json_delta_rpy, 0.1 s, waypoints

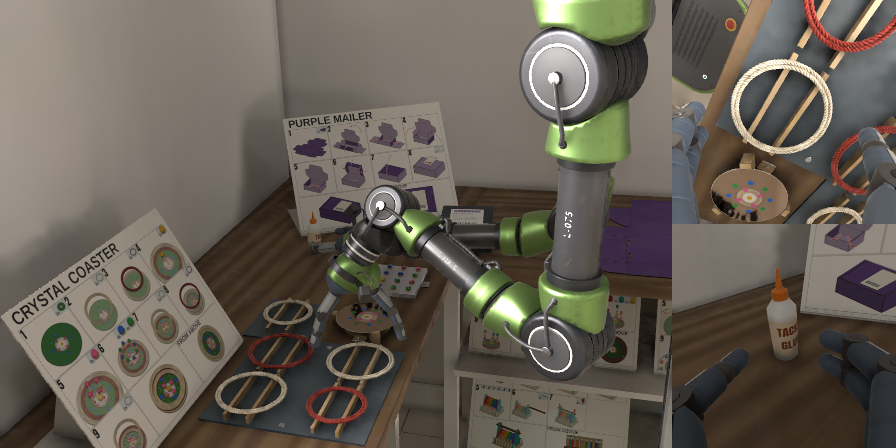R 678 -282 827, 84 -48 -26, -50 -87 0, 60, tips 0 -39 146, 12 38 146, -12 38 146. L 438 136 855, -1 -1 -100, 86 51 -1, 126, tips 0 75 145, 12 -74 147, -12 -74 147. Base. Camera -30 1235 1546, 38 -84 -38, -92 -39 -5

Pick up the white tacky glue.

{"right": {"position": {"x": 19.3, "y": -11.6, "z": -6.3}, "rotation": {"roll": -0.3, "pitch": -0.4, "yaw": 0.7}, "grip": 0.40, "thumb": {"thumb_x": 0.0, "thumb_y": 5.0, "thumb_z": 0.0}, "index": {"index_x": 0.0, "index_y": -5.0, "index_z": 0.0}, "middle": {"middle_x": 0.0, "middle_y": -5.0, "middle_z": 0.0}}, "left": {"position": {"x": -0.6, "y": 0.1, "z": -0.6}, "rotation": {"roll": -0.1, "pitch": -0.2, "yaw": -0.9}}, "base": {"forward": -0.9, "left": -0.3, "turn_left": 0.0}}
